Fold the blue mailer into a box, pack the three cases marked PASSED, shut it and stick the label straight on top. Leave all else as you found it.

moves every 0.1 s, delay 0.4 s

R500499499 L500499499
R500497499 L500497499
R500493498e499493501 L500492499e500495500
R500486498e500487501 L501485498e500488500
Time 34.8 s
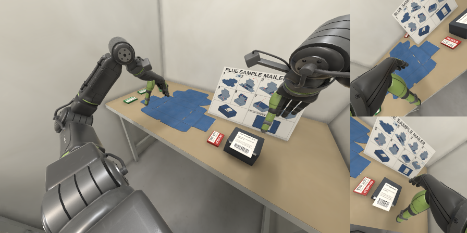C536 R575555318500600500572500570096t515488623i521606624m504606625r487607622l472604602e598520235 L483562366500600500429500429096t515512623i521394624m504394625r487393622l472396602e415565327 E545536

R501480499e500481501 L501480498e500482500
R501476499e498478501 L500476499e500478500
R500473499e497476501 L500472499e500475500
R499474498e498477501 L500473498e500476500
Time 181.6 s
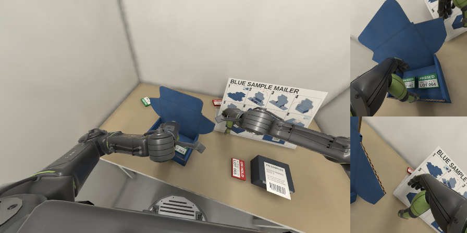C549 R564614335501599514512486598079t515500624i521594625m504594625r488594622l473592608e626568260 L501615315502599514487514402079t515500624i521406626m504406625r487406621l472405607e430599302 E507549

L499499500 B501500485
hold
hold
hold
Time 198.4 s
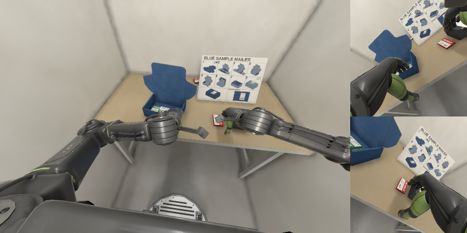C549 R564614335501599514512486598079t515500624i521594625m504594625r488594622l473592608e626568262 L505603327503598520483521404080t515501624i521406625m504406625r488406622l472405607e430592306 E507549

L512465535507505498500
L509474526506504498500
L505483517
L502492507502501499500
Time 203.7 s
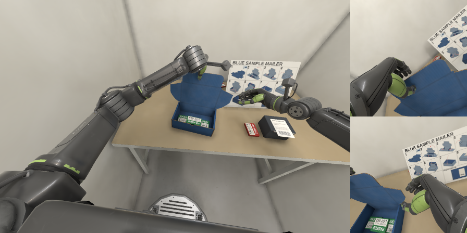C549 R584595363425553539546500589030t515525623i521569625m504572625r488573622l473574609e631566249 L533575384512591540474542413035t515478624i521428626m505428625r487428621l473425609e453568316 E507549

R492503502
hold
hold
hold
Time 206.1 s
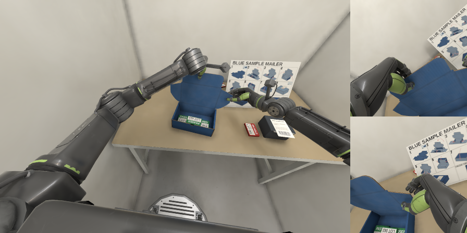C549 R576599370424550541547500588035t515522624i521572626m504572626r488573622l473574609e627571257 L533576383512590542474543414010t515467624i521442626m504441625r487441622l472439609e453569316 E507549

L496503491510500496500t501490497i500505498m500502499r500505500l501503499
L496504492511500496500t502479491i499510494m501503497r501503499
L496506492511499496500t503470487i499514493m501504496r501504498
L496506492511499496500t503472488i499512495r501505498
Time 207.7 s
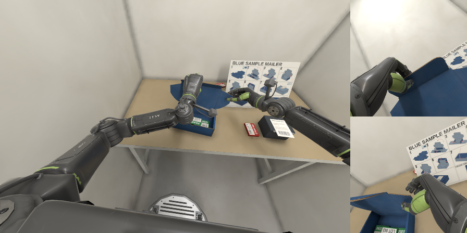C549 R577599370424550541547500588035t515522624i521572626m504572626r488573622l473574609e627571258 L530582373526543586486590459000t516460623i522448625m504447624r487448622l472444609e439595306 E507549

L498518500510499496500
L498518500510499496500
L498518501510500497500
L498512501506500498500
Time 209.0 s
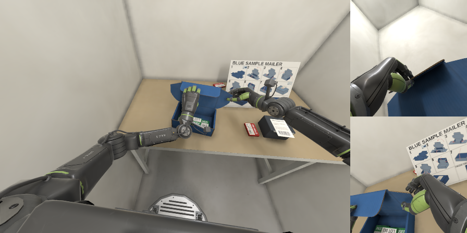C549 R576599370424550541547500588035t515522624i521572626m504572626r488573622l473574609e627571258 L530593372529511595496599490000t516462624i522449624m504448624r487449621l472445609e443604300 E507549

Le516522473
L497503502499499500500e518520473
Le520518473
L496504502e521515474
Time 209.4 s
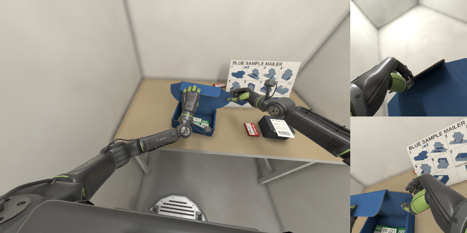C549 R576599370424550541547500588035t515522624i521572626m504572626r488573622l473574609e627571257 L530593372529511595496599489000t516462624i522449624m505448624r487449621l472445609e446614290 E507549

Le522512475
Le523509476
L495503502e523506478
L495504502e519504483
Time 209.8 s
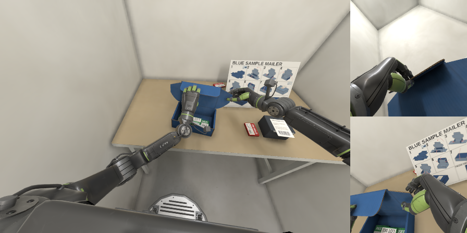C549 R576599370424550541547500588035t515522624i521572626m504572626r488573622l473574609e627571258 L530592372530511595496599489000t516462624i522449624m505448624r487449621l472445609e454621279 E507549

Lm500504499r501506497e510502492
hold
hold
L498499500500500500500
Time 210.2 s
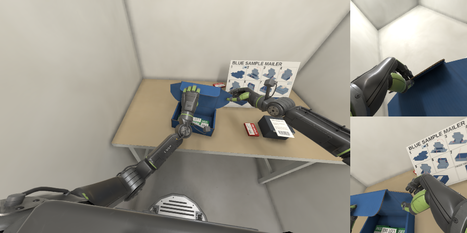C549 R576599371424550541547500588035t515522624i521572626m504572626r488573622l473574609e626571258 L530593372530511595496599489000t516462624i522449624m505448624r487449621l472445609e462625270 E507549

hold
hold
hold
L499499499500500500500
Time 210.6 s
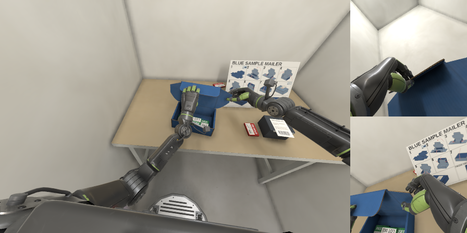C549 R576599371424550541547500588035t515522624i521572626m504572626r488573622l473574609e626571258 L530593372530511595496599490000t516462624i522449624m505448624r487449621l472445609e463625270 E507549

hold
Lt502475489r501507496
hold
L499499499500500500500
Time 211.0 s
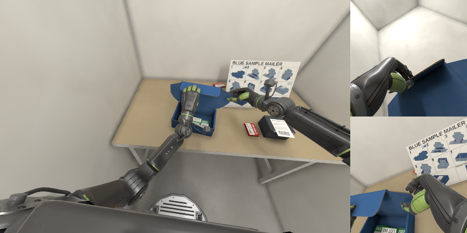C549 R576599370424550541547500588035t515522624i521572626m504572626r488573622l473574609e626571258 L530592371530511595496599490000t516462624i522449624m505448624r487449621l472445609e463625269 E507549

hold
hold
hold
hold
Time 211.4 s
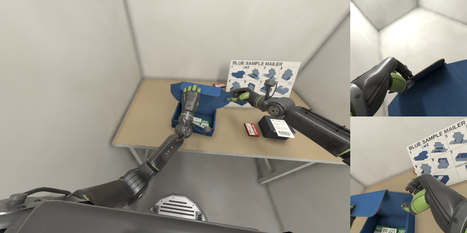C549 R576599370424550541547500588035t515522624i521572626m504572626r488573622l473574609e627571257 L531592371530510595495599491000t516462624i522449624m505448624r487449621l472445609e463625269 E507549

L499501500498499499500e502499500
L500500500497498499500e498498505
Le490497512
Le484495517
L500501500e483493519
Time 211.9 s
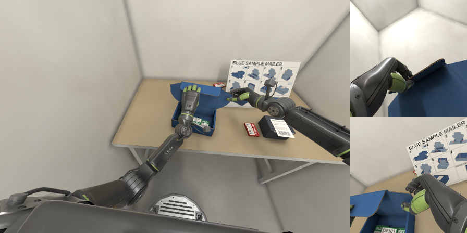C549 R576599370424550541547500588035t515522624i521572626m504572626r488573622l473574609e627571257 L531591371530510595495599491000t516461624i522449624m505448624r487449621l472445609e463625269 E507549

Le483491520
L501501499e484490521
L501501499499501500500e484488522
L501501499e485486522
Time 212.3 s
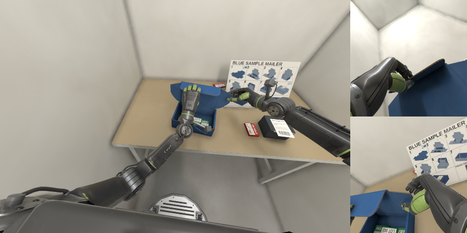C549 R576599370424550541547500588035t515522624i521572626m504572626r488573622l473574609e627571257 L531591371529511595496599489000t516461624i522449624m505448624r487449621l472445609e457623276 E507549

Le487484522
L502501499i498511495m500503499r502508496e489483522
Le491482522
L501503500t502484494i498507497m500502499r501505498e493484519
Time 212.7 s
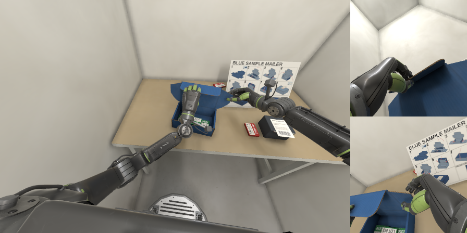C549 R577599370424550541547500588035t515522624i521572626m504572626r488573622l473574609e627571257 L531591371529512595496599489000t515461624i522449624m505448624r487449621l472445609e450618285 E507549

L499506502t500497500i500501500m500501500r500501500e496490511
L497505504496500501500t500502500i501498500m500498500r500498500l500498500
L497493503489500502500t500503500i501496500m500496500r500496500l500496500
L496477498482500504500t500507499i501490501m500492500r498486502l500493500
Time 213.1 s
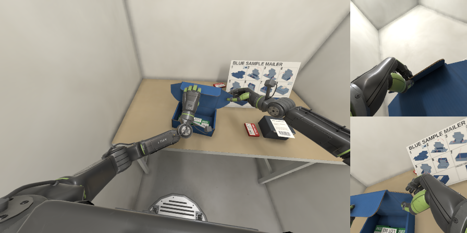C549 R577599370424550541547500588035t515522624i521572626m504572626r488573622l473574609e627571257 L530591371529511595496599489000t515461624i522449624m505448624r487449621l472445609e445611293 E507549

L493465490478500506500t500517500i500483500m500485500r500481501l500484501e494492507
L492458485477501505500t500513500i499482500m500485500r501486499e496483516
L491453488475504501500i498489500m500489501r502491499e500474524
L490453494474506497500i499496500l500495499e501468526
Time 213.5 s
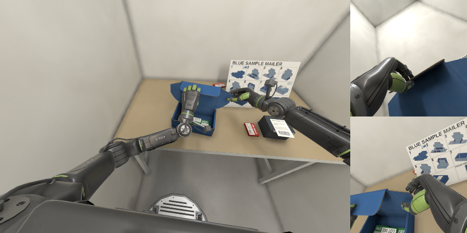C549 R577599370424550541547500588035t515522624i521572626m504572626r488573622l473574609e627571257 L529590372528522593494597479004t515464624i523445625m505445624r487446621l472443609e442610294 E507549

L484463504474507493500r500498500e500474519
L477478514475508489500i500501500l500498500e492482511
L468501522476508486500
L460517527477508485500
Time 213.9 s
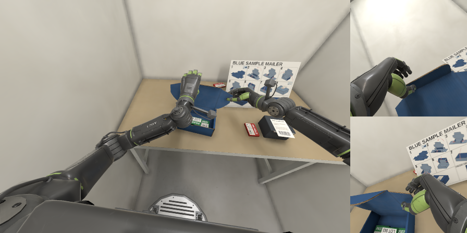C549 R576599370424550541547500588035t515522624i521572626m504572626r488573622l473574609e627571257 L527575368528550582489586450034t515478624i522428625m504430625r487429621l472428610e442603300 E507549

L457527529477508484500
L457528529477508484500
L457529529477508484500
L459528528478508484500
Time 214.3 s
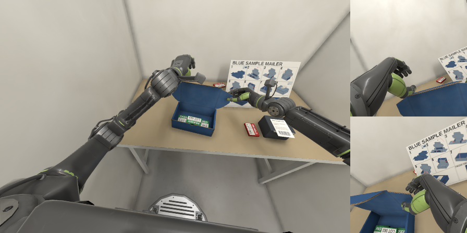C549 R576599370424550541547500588035t515522624i521572626m504572626r488573622l473574609e627571257 L516568374548572551494560420035t515478624i521428625m504428626r487428621l472425609e433595304 E507549

L498497498500500499500
hold
L498500500
R497498499
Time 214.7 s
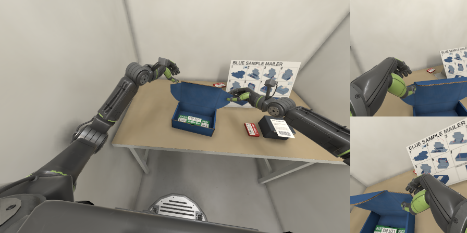C549 R576599370424550541547500588035t515522624i521572626m504572626r488573622l473574609e627571256 L504577382564572527495540408035t515478624i521428625m504428626r487427621l472425609e424595302 E507549

hold
hold
Le514509499
Le525517496
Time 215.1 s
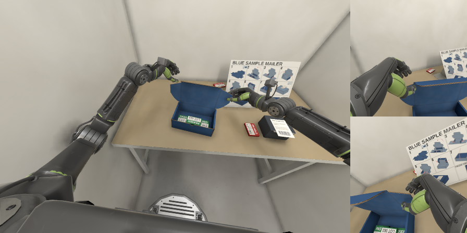C549 R576599370424550541547500588035t515522624i521572626m504572626r488573622l473574609e627571257 L503577382564572527495539408035t515478624i521428625m504428626r487427621l472425610e424595302 E507549

Le531518495
Le532516495
L500499500e533514495
Le525510496
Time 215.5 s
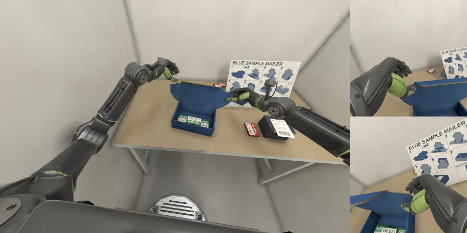C549 R576598370424550541547500588035t515522624i521572626m504572626r488573622l473574609e627571257 L503577382564572527495539408035t515478624i521428625m504428626r487427621l472425610e430599301 E507549

hold
hold
hold
hold
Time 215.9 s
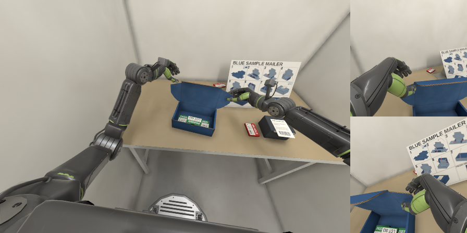C549 R576599370424550541547500588035t515522624i521572626m504572626r488573622l473574609e627571257 L504577382564572527495539408035t515478624i521428625m504428626r487427621l472425609e440604299 E507549

hold
L498499499
L497499499 B500499500
L496499499 B500497500
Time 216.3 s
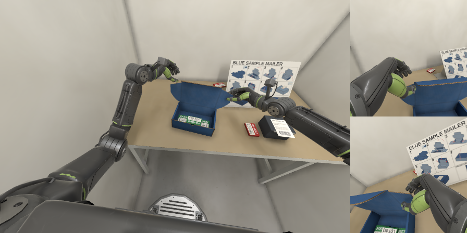C549 R576598370424550541547500588035t515522624i521572626m504572626r488573622l473574609e627571257 L504577382564572527495539408035t515478624i521428625m504428626r487427621l472425609e443605299 E507549

L495499499 B500496500
L494499499 B501495500
L493499499 B501493500
L491499499 B501492500
L491499499 B500491500
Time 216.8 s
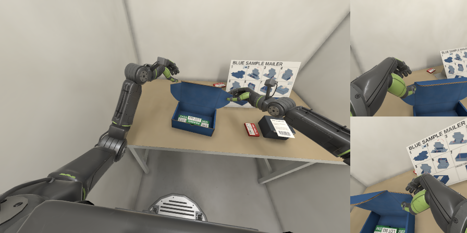C549 R576598370424550541547500588035t515522624i521572626m504572626r488573622l473574609e628571257 L503577382564572527495539408035t515478624i521428625m504428626r487427621l472425610e442605298 E507549

L489498499 B500490500
L488499499 B501489500
L487499499 B501488500
L486500500 B501487500
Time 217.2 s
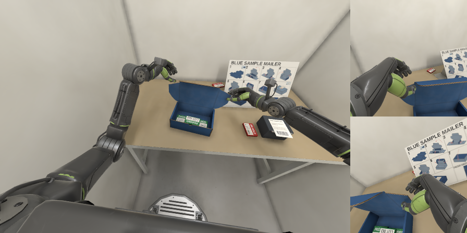C549 R576598370424550541547500588035t515522624i521572626m504572626r488573622l473574609e628571257 L500577382564572527495539408035t515478624i521428625m504428626r487427621l472425610e440605298 E507549

L485499500 B501486500
L485499499 B502485500
L484499500 B502485500
L484499500 B501485501
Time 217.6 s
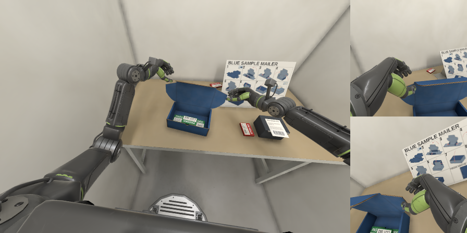C549 R576598370424550541547500588035t515522624i521572626m504572626r488573622l473574609e628571257 L495577383564572527495539408035t515478624i521428625m504428626r487427621l472425610e437605297 E507549

R499499499 L483499500 B501484501
L482499499 B501483500
L482499499 B501483500
L484500500 B501483500
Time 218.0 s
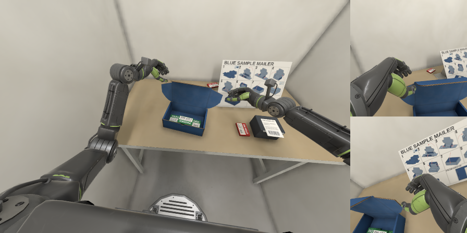C549 R576598370424550541547500588035t515522624i521572626m504572626r488573622l473574609e628571257 L488577383564572527495539408035t515478624i521428625m504428626r487427621l472425610e433605297 E507549

L482499500 B502483500
L482499500 B502483500
L482499500 B502483501
L483499499 B501484501
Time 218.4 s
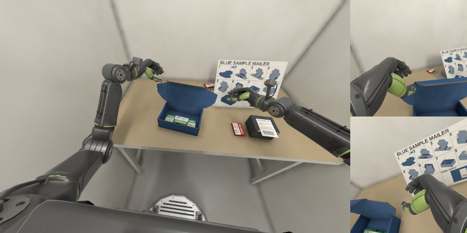C549 R576598370424550541547500588035t515522624i521572626m504572626r488573622l473574609e628571257 L481577383564572527495539408035t515478624i521428625m504428626r487427621l472425610e429605296 E507549

L484499499 B501484500
L483499499 B501484500
L484499499 B501485500
L485500500 B501486500
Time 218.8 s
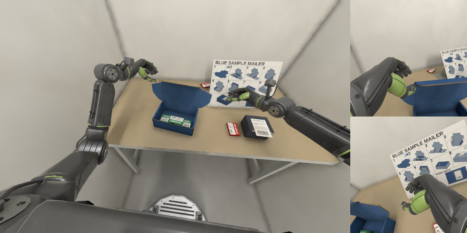C549 R576599370424550541547500588035t515522624i521572626m504572626r488573622l473574609e628571257 L474577384564572527495539408035t515478624i521428625m504428626r487427621l472425610e425604294 E507549

L485499500 B501486500
L486499500 B501487500
L488499499 B501488500
L489499499 B501489500
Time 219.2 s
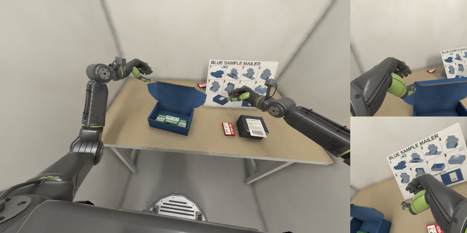C549 R576598370424550541547500588035t515522624i521572626m504572626r488573622l473574609e627571257 L468577384564572527495539408035t515478624i521428625m504428626r487427621l472425610e421604294 E507549

L489499499 B501490501
L490499499 B501491501
L491499499 B501492500
L493499500 B501494500
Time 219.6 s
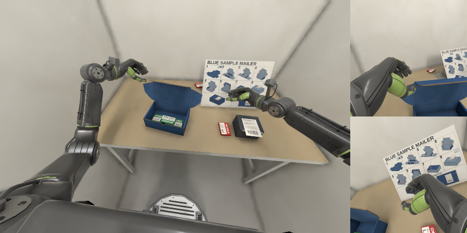C549 R576599370424550541547500588035t515522624i521572626m504572626r488573622l473574609e627571257 L463577384564572527495539408035t515478624i521428625m504428626r487427621l472425609e418603293 E507549

L494499500 B500495500
L495499499 B500496500
L497499498 B500497500
hold
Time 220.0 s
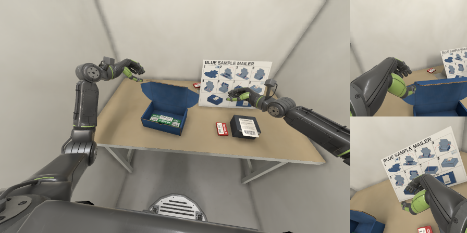C549 R576598370424550541547500588035t515522624i521572626m504572626r488573622l473574609e627571257 L458577384564572527495539408035t515478624i521428625m504428626r487427621l472425610e416602292 E507549

L499499499
hold
hold
L499499499
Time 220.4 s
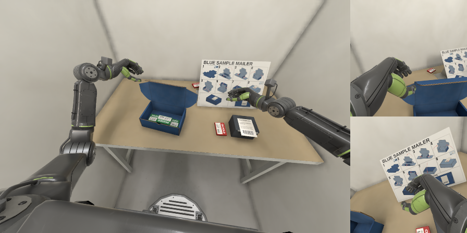C549 R576598370424550541547500588035t515522624i521572626m504572626r488573622l473574609e627571257 L457577384564572527495539408035t515478624i521428625m504428626r487427621l472425609e416602292 E507549

hold
hold
L495506498498501503500t500507500i500492500m500492500r500493500l500493500
L490515498496501507500t500517500i500482500m500484500r500483500l500484499
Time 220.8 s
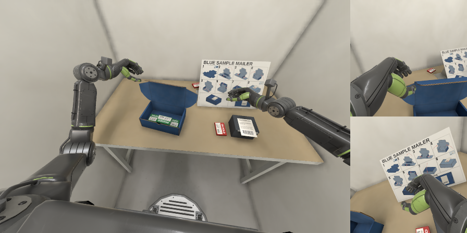C549 R577598370424550541547500588035t515522624i521572626m504572626r488573622l473574609e627571257 L457577384564572527495539408035t515478624i521428625m504428626r487427621l472425610e416602292 E507549

L485524497493502512500m500484499r500486500
L482531497491502515500r500489500
L480533497491502516500m500496500r500496500
L480533496491503516500t500502500l500498500
L480533496490503516500
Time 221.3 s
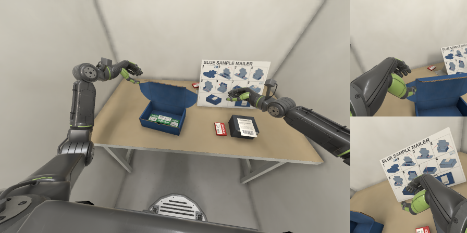C549 R576598370424550541547500588035t515522624i521572626m504572626r488573622l473574609e627571257 L454582384559577523491535407056t515488624i521417626m504418626r487417622l472414609e413601291 E507549

L483535496491502516500
L491539496493502512500
L501542495496501508500
L510546494
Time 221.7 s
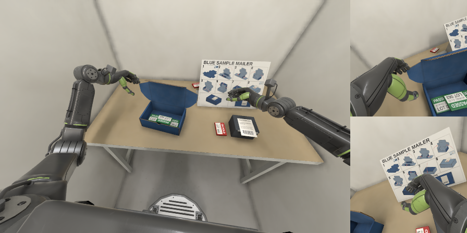C549 R577598370424550541547500588035t515522624i521572626m504572626r488573622l473574609e627571257 L445597382540591509481518403070t515496624i521411625m504411625r487410622l472408608e408597291 E507549

L517547493500500501500
L520544493
L522537493
L522523492500499500500
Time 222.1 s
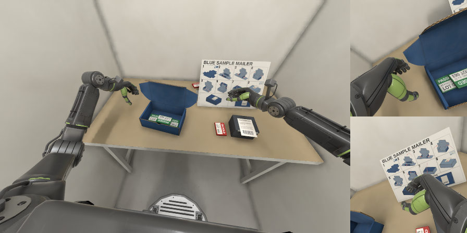C549 R577598370424550541547500588035t515522624i521572626m504572626r488573622l473574609e627571257 L442615380525597500478506403070t515496624i521411625m504411626r487410622l473410609e409601288 E507549

L523509491500498500500
L524501491500496500500
L527500489500494500500
L529499488500494500500
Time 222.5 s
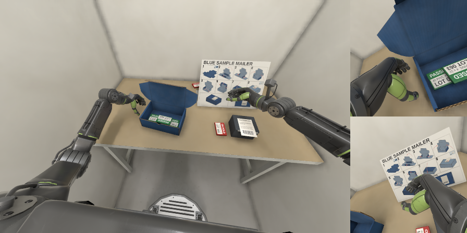C549 R577598370424550541547500588035t515522624i521572626m504572626r488573622l473574609e627571257 L450633378525597500478505403070t515496624i521411625m504411626r487410622l473410609e413608283 E507549

L531499488500494499500t504500501
L531499489500493499500
L530499489500493500500t505500501
L528499489500494500500t506500500
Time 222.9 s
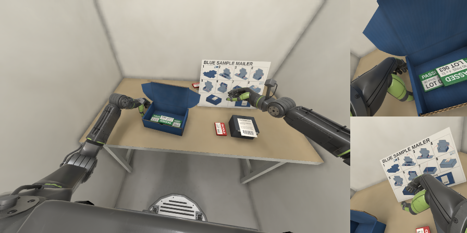C549 R577598370424550541547500588035t515522624i521572626m504572626r488573622l473574609e628571257 L461634374524597502484506401070t512496624i521410625m504411626r487410622l473410609e418612282 E507549

L524498491500494499500t506500500
L511495494t506500500
L495490497500498499500t506499500
L478480498500498495500
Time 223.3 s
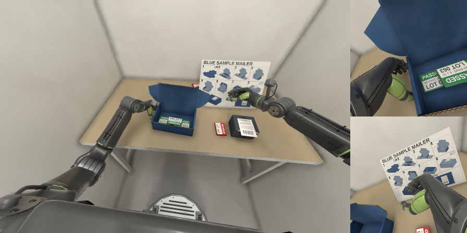C549 R577598370424550541547500588035t515522624i521572626m504572626r488573622l473574609e627571257 L473634370524597504493506400070t512496624i521410625m504411626r487410622l473410609e425616281 E507549

L468471497500499489500t500499500
L465465495500499485500t497500500
L466463494500498482500t496501500
L468463493500498481500
